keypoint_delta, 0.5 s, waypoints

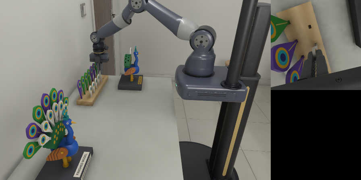R -222 535 1279, 0 100 0, 99 0 -13, 5. Base. Camera 1392, 0 46 89, 100 0 0

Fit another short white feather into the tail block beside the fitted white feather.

R569370570491492441500492441 B500500500
